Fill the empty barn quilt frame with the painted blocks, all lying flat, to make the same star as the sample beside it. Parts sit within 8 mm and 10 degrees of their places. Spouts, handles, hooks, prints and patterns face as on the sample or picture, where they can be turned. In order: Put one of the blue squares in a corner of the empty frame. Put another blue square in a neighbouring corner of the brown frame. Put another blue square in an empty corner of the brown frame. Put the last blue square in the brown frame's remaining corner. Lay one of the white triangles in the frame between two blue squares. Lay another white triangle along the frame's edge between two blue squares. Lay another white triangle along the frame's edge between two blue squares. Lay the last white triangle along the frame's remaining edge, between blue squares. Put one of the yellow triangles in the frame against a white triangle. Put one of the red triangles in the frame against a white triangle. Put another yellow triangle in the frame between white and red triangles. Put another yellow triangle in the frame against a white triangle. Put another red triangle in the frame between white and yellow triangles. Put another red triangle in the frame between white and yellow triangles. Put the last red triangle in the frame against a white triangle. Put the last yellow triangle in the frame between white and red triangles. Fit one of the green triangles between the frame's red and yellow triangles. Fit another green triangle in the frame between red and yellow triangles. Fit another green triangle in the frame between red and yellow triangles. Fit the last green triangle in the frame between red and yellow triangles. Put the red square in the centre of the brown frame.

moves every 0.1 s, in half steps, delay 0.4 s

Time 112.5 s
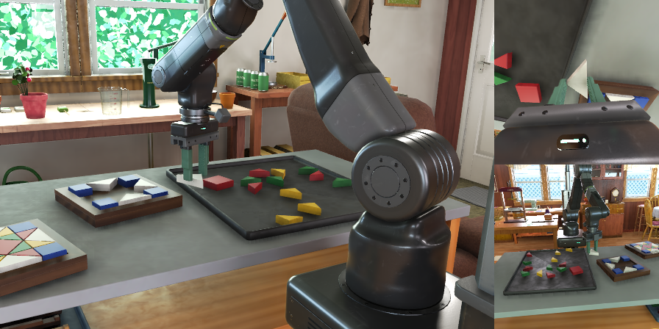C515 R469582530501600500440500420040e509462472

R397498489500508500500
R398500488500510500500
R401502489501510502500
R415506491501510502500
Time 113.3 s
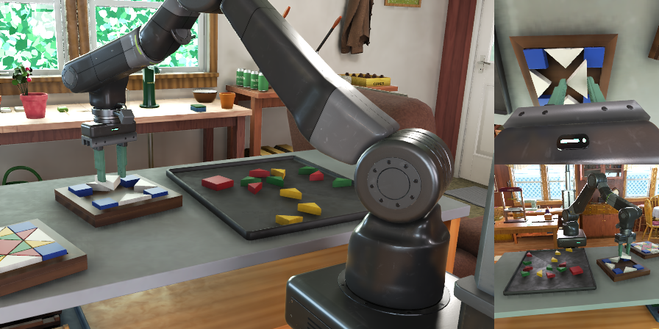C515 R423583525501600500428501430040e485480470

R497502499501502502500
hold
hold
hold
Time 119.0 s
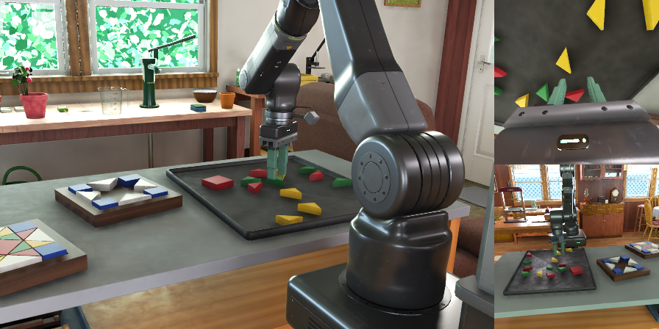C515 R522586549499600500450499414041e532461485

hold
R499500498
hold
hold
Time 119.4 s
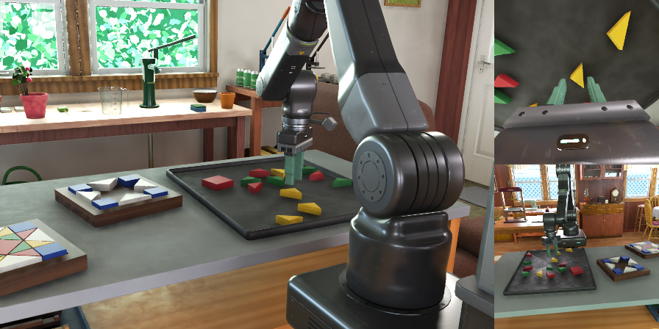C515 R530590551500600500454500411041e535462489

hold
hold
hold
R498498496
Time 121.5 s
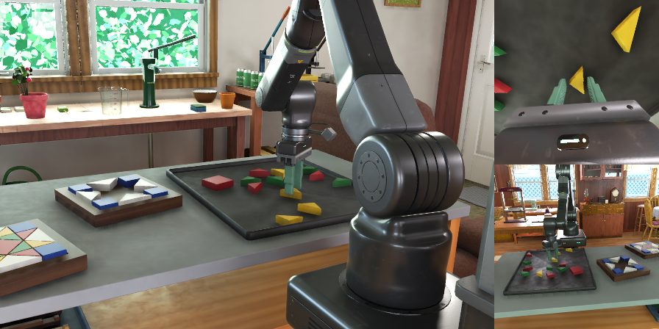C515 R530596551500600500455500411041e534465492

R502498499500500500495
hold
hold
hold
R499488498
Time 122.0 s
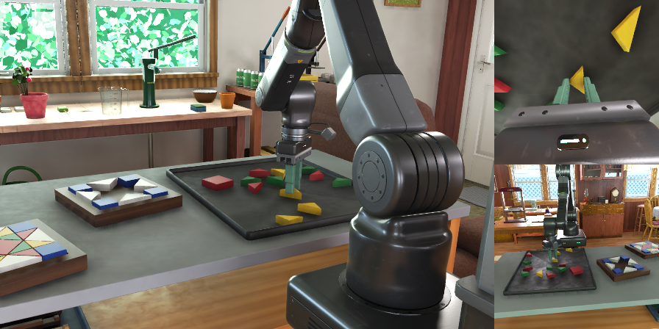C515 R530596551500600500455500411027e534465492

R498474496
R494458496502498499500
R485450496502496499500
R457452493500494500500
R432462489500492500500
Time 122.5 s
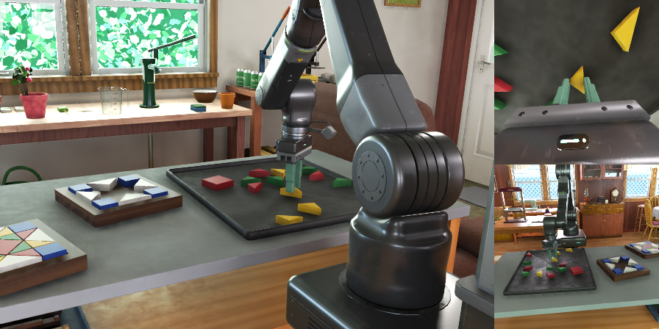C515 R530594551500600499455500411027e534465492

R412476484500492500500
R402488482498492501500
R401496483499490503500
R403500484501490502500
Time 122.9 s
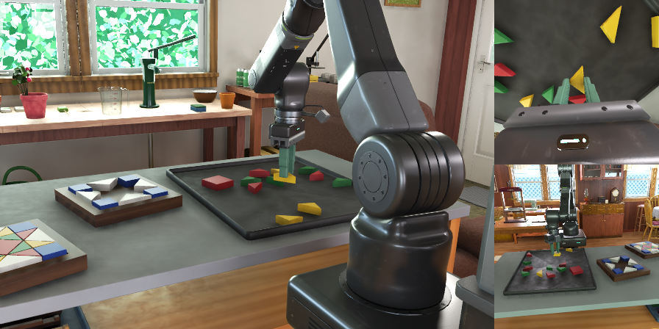C515 R523584550500600500458500409027e534460486

R403500484501492502500
R401500483500492500500
R401498483500492500500
R402498482501492502500
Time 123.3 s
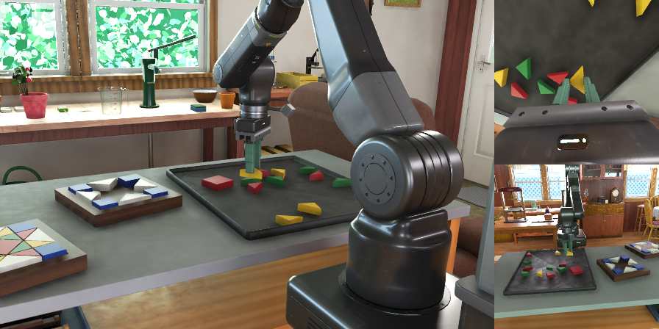C515 R502582546500600500464500407027e525461482

R403498484501492502500
R403498484500492500500
R403500484500492500500
R403498484501492502500
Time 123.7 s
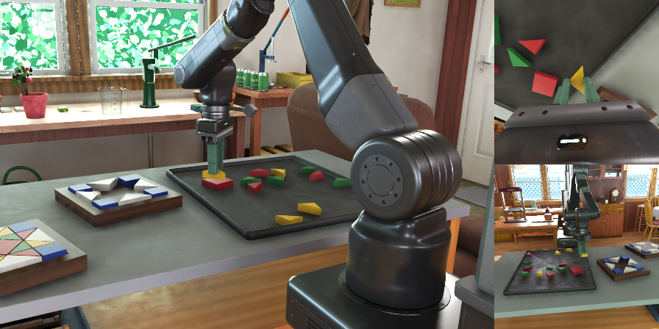C515 R480582543501600500470500405027e514464479

R403498484499490503500
R403498484498490501500
R403500484500492500500
R403500484501492502500
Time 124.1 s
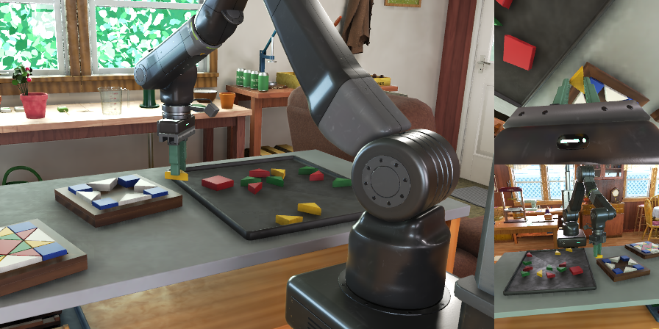C515 R458582539501600500476500403027e503469477

R403500484501492502500
R405500483501492502500
R417504486501492502500
R434510490501492502500
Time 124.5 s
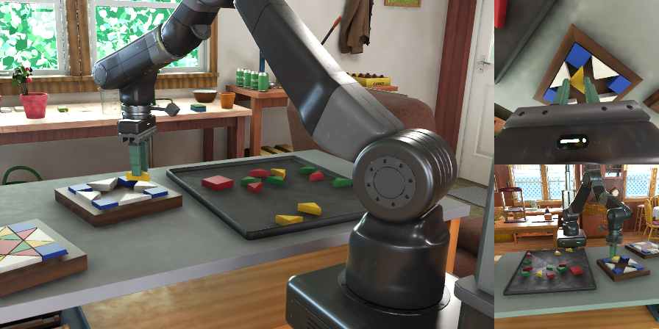C515 R436582535501600500483500401027e492478476

R457514493500492500500
R479514496500494500500
R492508497
R499502498499498503500
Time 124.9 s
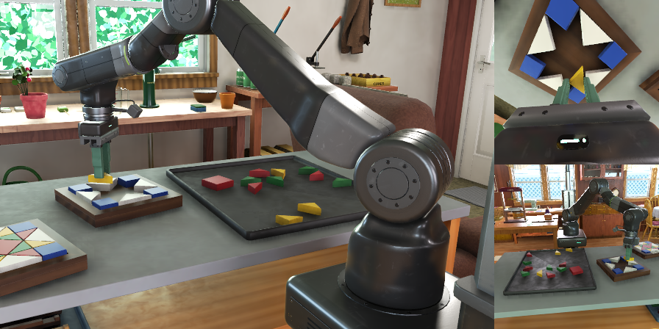C515 R416583532500600500489500401027e481489474

hold
R504498500500500500500
hold
hold
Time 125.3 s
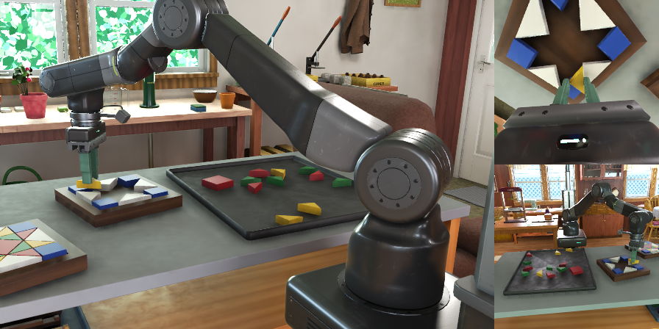C515 R411586531500600500493500400027e476495474

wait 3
R504498500
hold
R504496500
hold
hold
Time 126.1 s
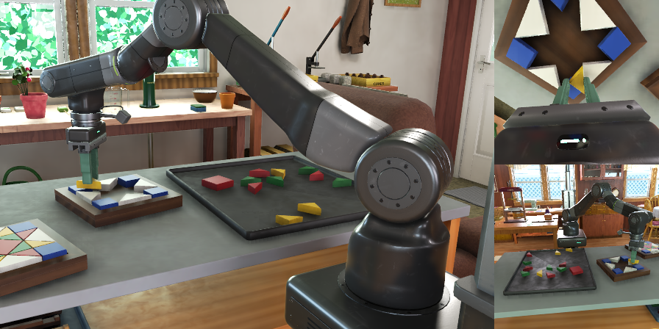C515 R411586532500600500493500400027e476495474

R504504498
R504510498
R502514499
R502514499
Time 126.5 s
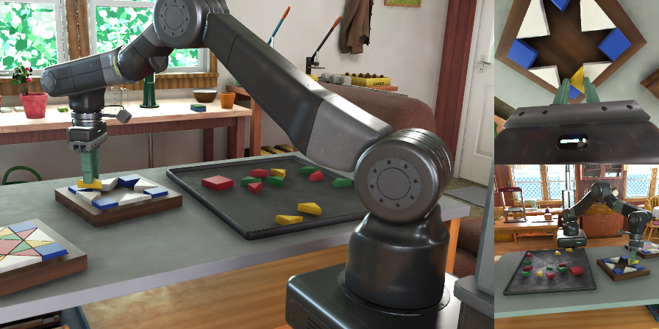C515 R412586532500600500493500400027e477494474

R499512498
R497506497
R497504497
R499502498
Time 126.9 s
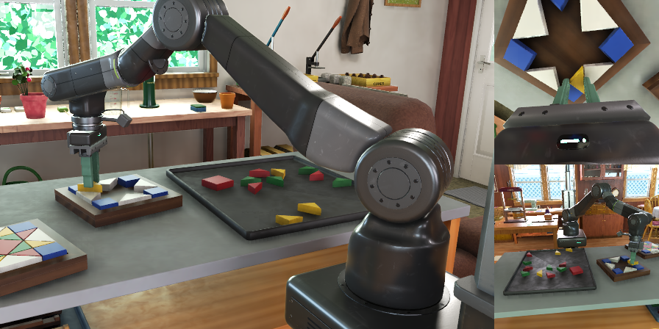C515 R412589532500600500493500400027e476495474

R501500497
hold
hold
hold
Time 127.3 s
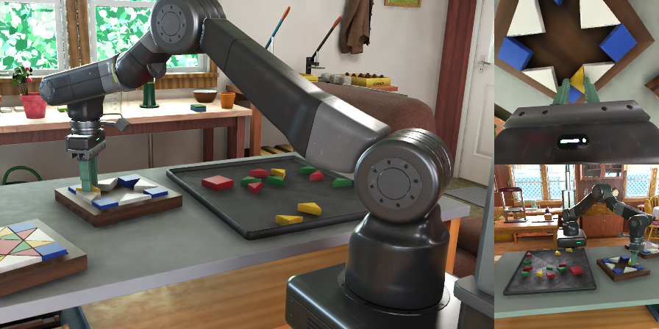C515 R411591531500600500493500400027e475497474

hold
R503498501500500500510
R503498501500500500505
hold
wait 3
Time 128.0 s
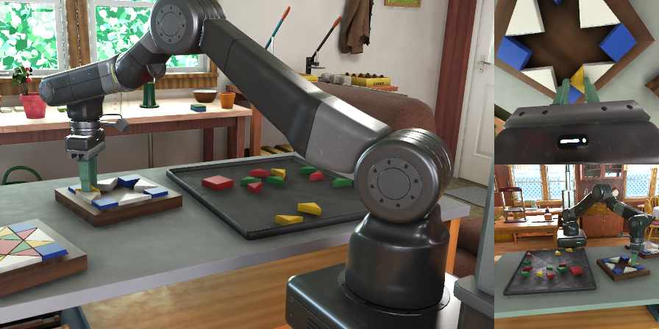C515 R410591531500600500493500400027e475497474

hold
hold
R504492498
R504482500
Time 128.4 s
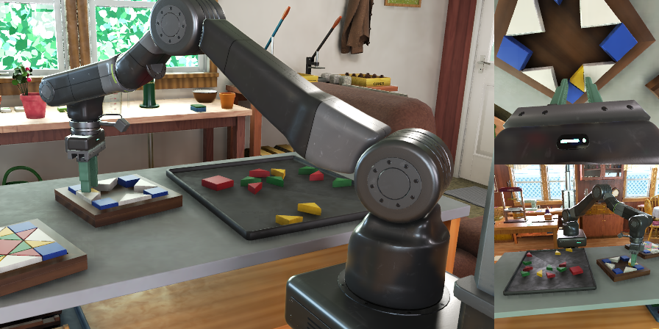C515 R410591531500600500493500400032e475497475

R516474506
R532476519
R553482531501498502508
R571490541
R580492548500498500500
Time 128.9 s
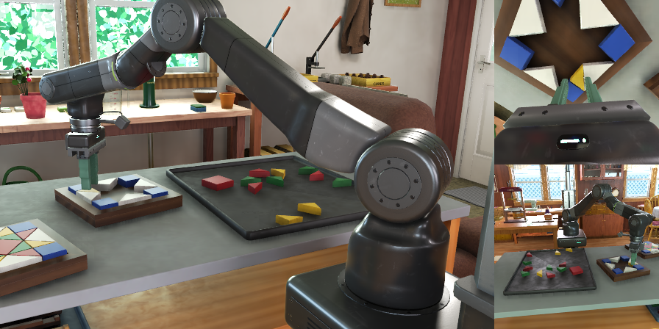C515 R411589532500600500493500400032e476497474

R586496552
R589496553
R591498554500498500500
R591498554
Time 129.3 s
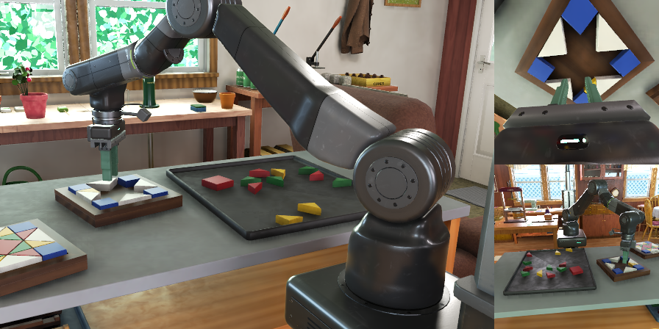C515 R423586539499600500494500400032e482490477

R591498554
R591498554
R591498554500498500500
R589498553
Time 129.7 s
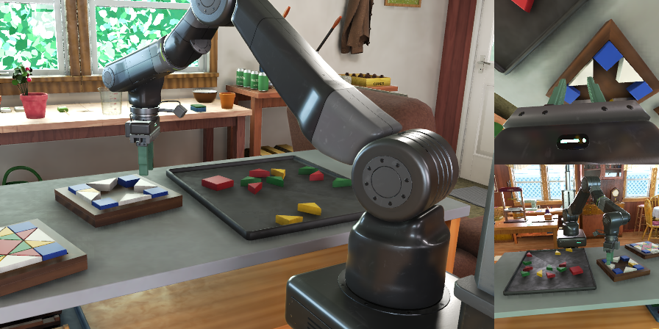C515 R442586551500600500495500400040e491485484

R589498553502498499500
R590498554
R590498554500498500500
R589498553
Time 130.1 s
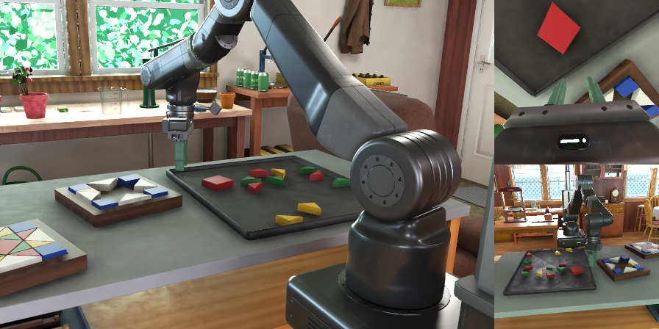C515 R462585563499600500496500400040e501483491

R589500553
R589500553501498497500
R589500553
R582504547500498500500
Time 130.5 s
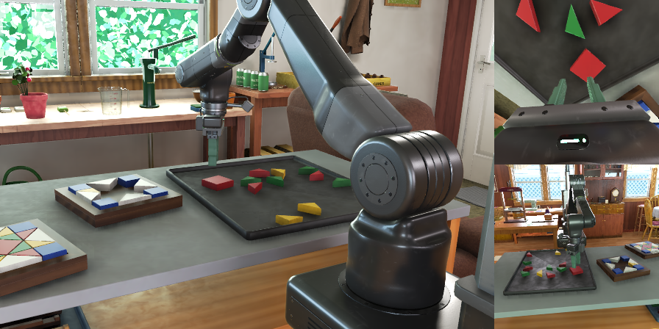C515 R482585576499600500498500400040e510483498

R568510540
R547516527
R528518514502498499500
R513514505
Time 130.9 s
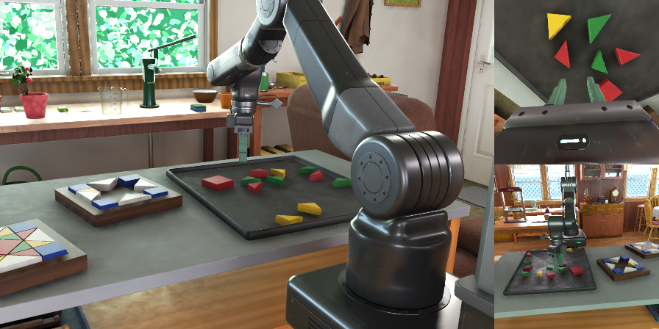C515 R501586588500600500499500400040e519485506

R504506500
R500500500
hold
hold
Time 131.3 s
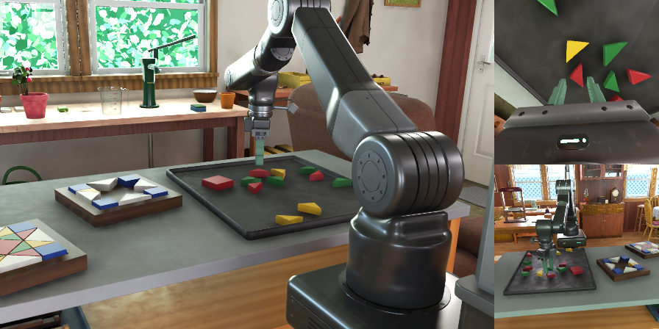C515 R510590593500600500500500400040e525489511

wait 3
R498498496
hold
hold
R499498498
hold
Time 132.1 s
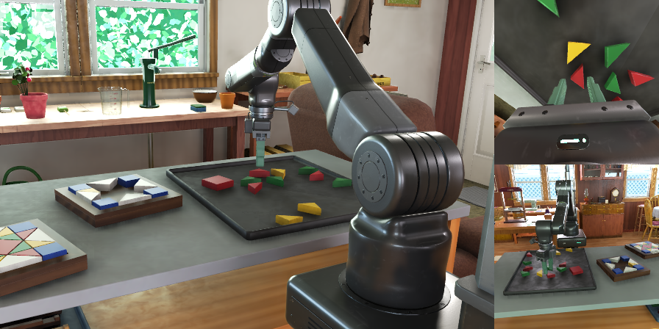C515 R510590594500600500500500400040e525490512

R499500498
R499512498
R501522497
R501524497
R501518497
R499510498
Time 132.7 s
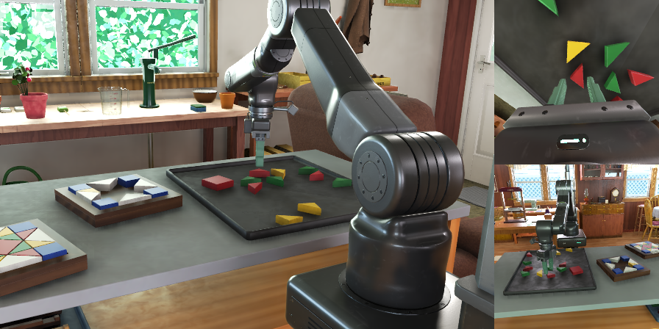C515 R510590594500600500500500400040e525490512

hold
hold
R501498497500500500483
hold
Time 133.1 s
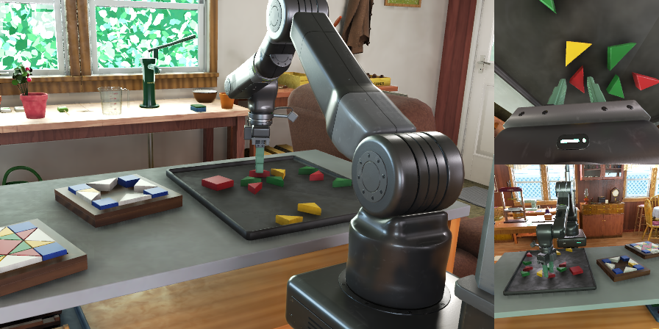C515 R510595593500600500500500400040e524492513

hold
hold
hold
hold
R499498498500500500495
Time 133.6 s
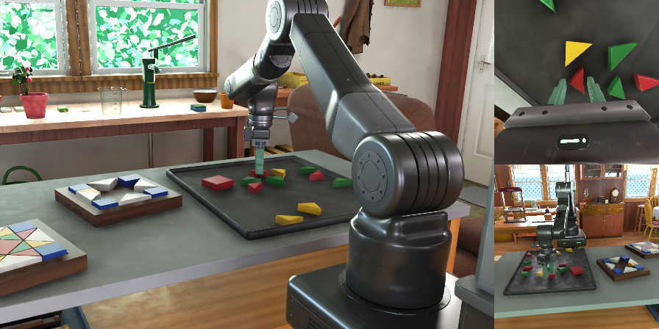C515 R510596593500600500500500400037e524493513

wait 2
R501486497
R501472497
R495456493500502500500
R487450486
R467452471
R448462451
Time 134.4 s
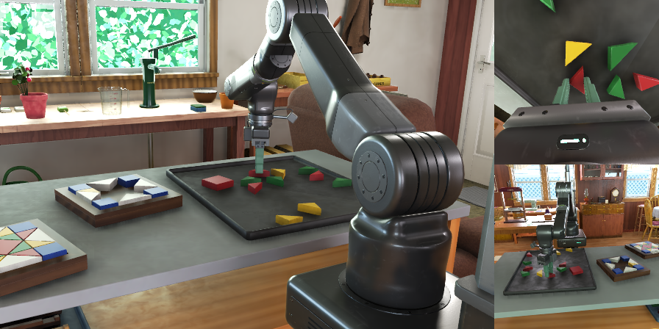C515 R510595593500600500500500400028e524492513

R436476439500502500500
R432488434
R429496433500502500500
R427498434
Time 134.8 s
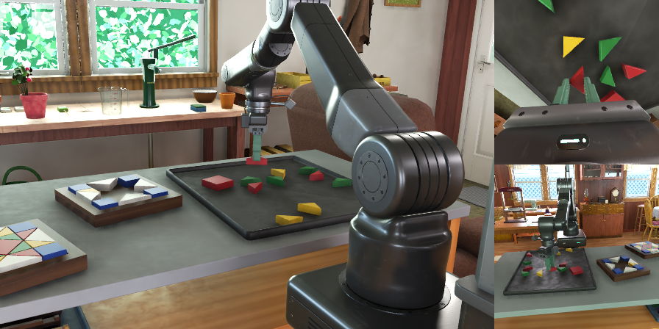C515 R507585590500600500499500400028e523486508

R427498434500502500500
R429498433
R429498433498502501500
R429498433
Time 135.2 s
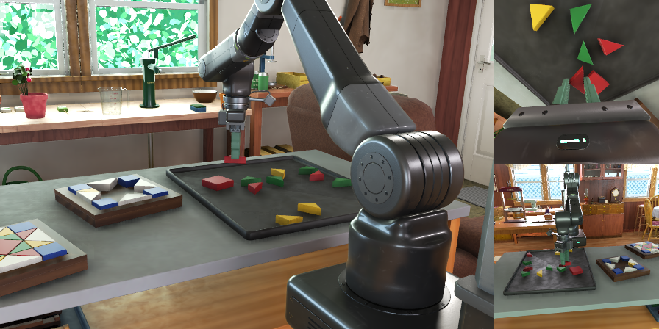C515 R492582577500600500498500400028e517479499

R429500433
R430500435500502500500
R430498435
R430498435501502502500
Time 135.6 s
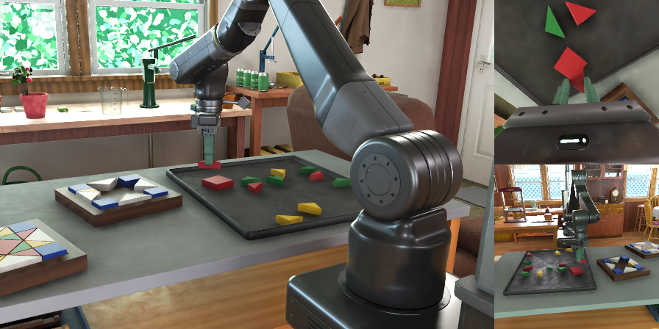C515 R475582562500600500496500400028e509475490

R430498435
R432500436
R440506443498502501500
R451510454
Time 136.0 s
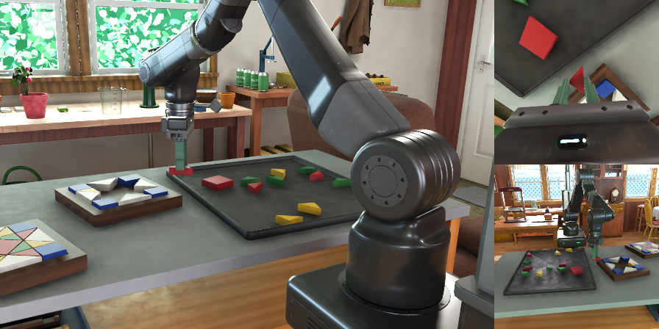C515 R459582548501600500495500400028e502474482

R468514468500502500500
R483514481
R494510492
hold
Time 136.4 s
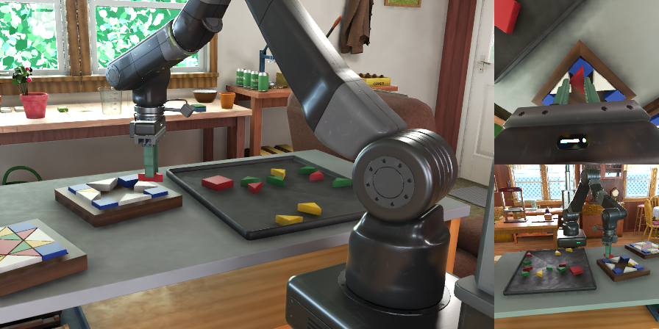C515 R444583534500600500494500400028e495474475

hold
hold
hold
hold
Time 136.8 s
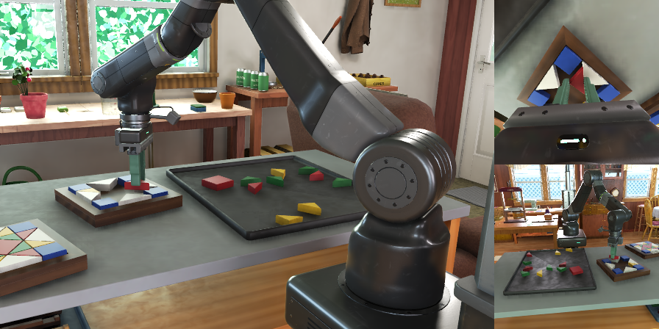C515 R439586529500600500493500400028e491476473

hold
R504498500
hold
R504498500
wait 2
R502504499
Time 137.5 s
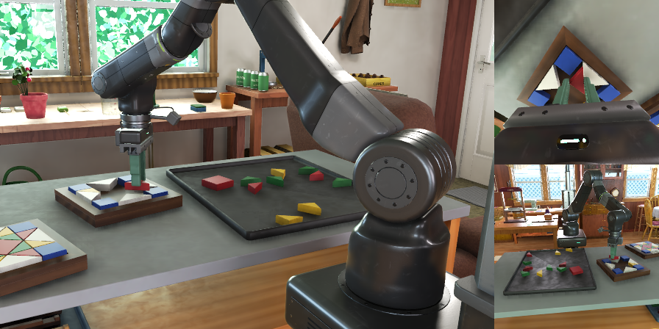C515 R439586530500600500493500400028e491476473

R502510499
R502514499
R504516498
R507512497
R507508497
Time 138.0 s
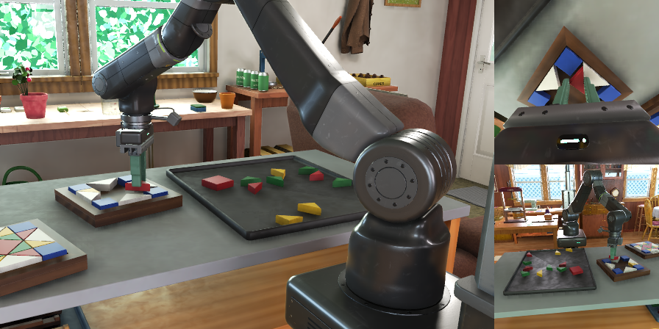C515 R439587530500600500493500400028e491476473

R507504497
R505502498
R504500498
hold
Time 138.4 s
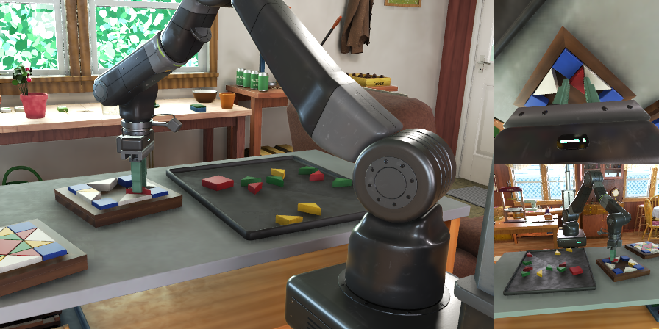C515 R440590529500600500493500400028e491477474

hold
hold
hold
R502498499500500500510
R502498499500500500505
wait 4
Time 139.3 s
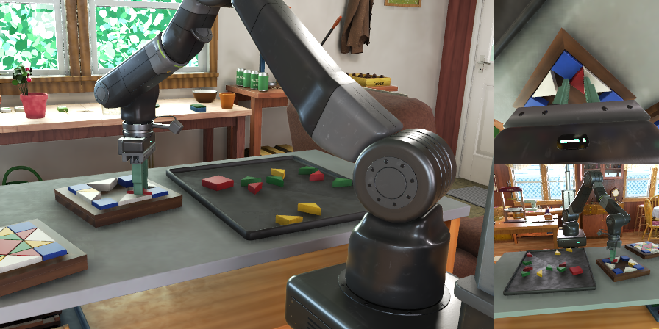C515 R440591529500600500493500400028e491477474

R504492500
R506482499
R517476495
R536476486
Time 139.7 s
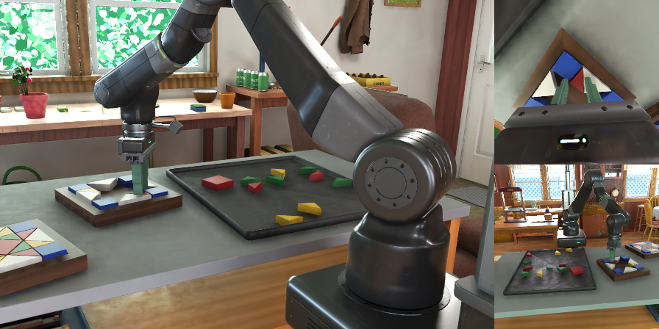C515 R440591529500600500493500400033e491477474

R559482480501500502508
R576488475
R586492471
R590496471
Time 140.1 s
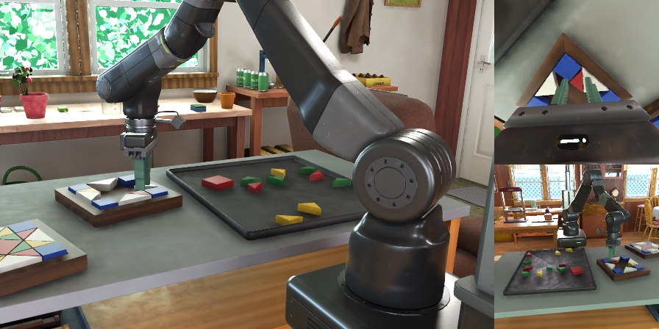C515 R443588528500600500493500400033e492475473

R592498470499502498500
R591498469
R589498469
R590498471
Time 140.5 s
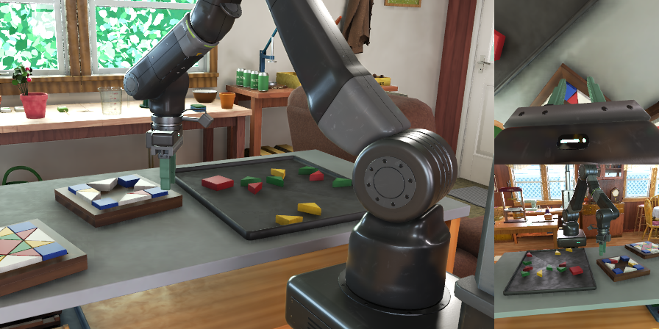C515 R460585523499600500493500400041e501466469

R590498471
R589498469
R591500469500502500500
R591500469
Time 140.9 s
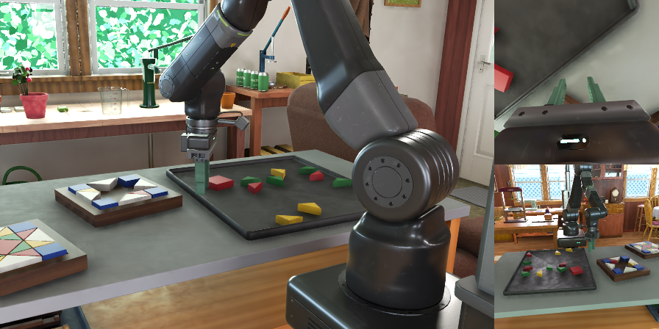C515 R479586517500600500492500400041e512458466

R589500469
R589500469
R584504472
R573510477
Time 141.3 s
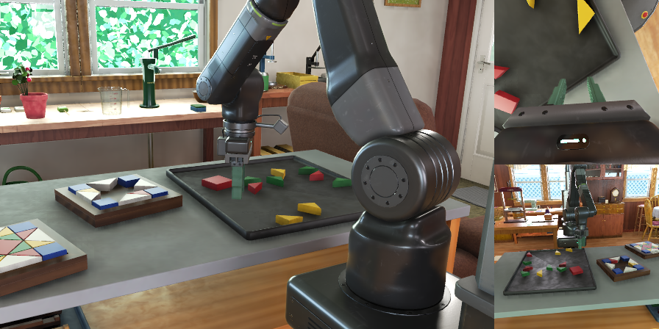C515 R499586510500600500491500400041e522452463

R554516483499502498500
R532518488
R515516494
R505508498
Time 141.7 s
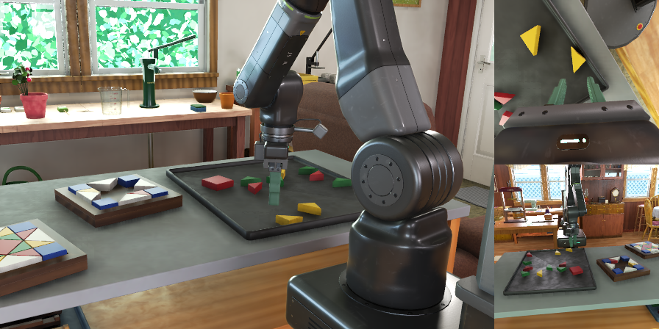C515 R518586504499600500491500400041e531448460

R502502499
hold
hold
hold
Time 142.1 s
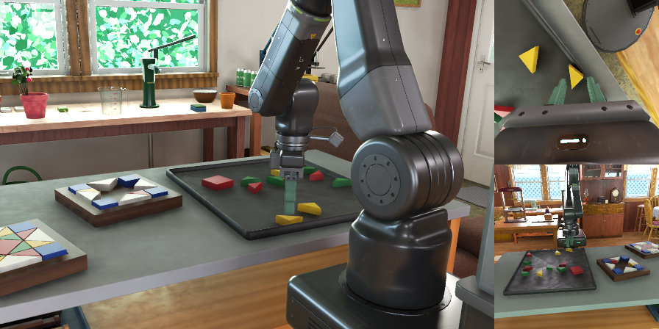C515 R524590502500600500491500400041e532448462

hold
hold
R499500498
hold
R499500498
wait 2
R502512499
R502524499
R500526500
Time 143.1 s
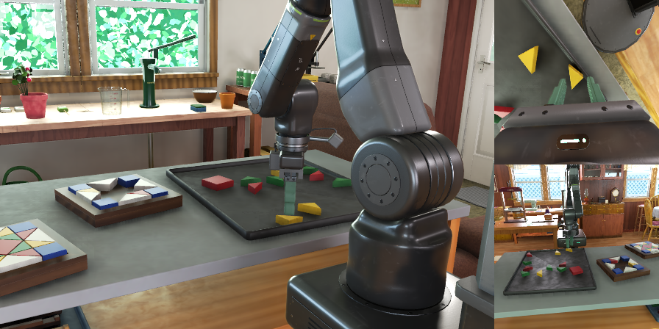C515 R524590502500600500491500400041e532449462

R499520498
R501510497
hold
hold
R500498500501500502483
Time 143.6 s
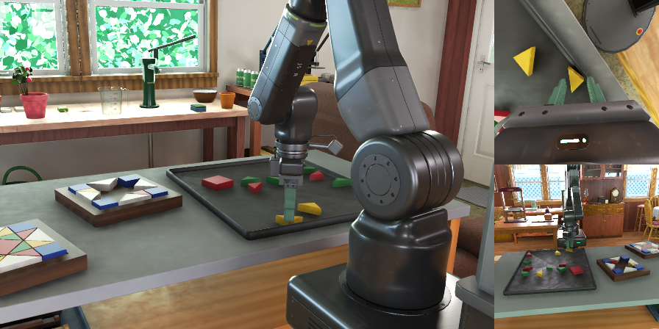C515 R524594502500600500491500400041e529451466

hold
hold
hold
hold
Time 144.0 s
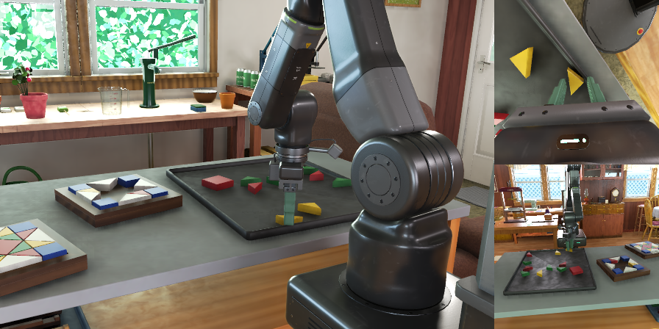C515 R524596502500600500491500400041e529452467

hold
R501500497
R501500497500500500495
hold
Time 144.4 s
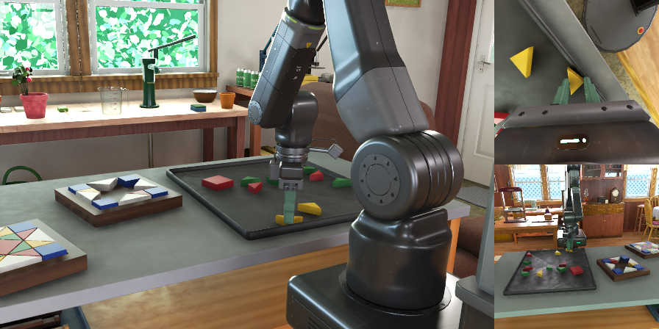C515 R524596502500600500491500400028e529451467

hold
R502488499
R500474500
R495460502
R485452505
R461452515
R435462526
R416478533500498500500
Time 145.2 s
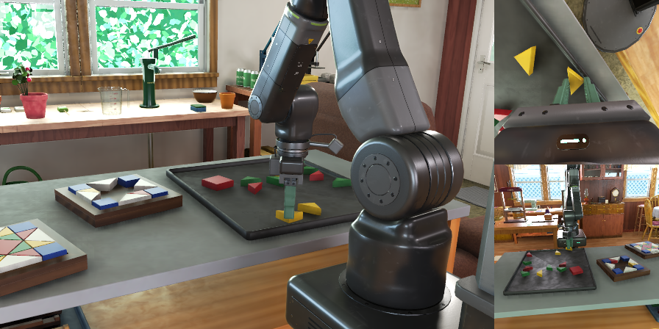C515 R524592502499600500490500400028e531450465

R405490538
R401498539
R402500541
R402500541
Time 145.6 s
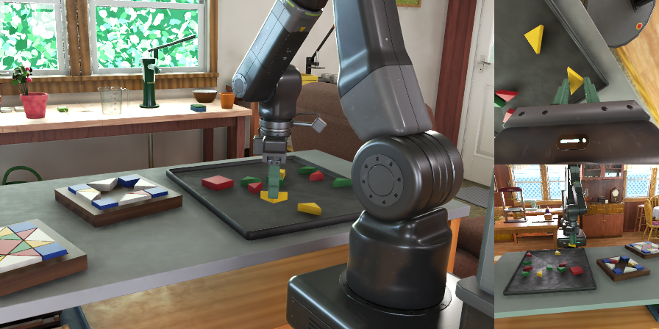C515 R513583506500600500491500400028e532447458

R401500539
R403498538500498500500
R403498538
R404500540
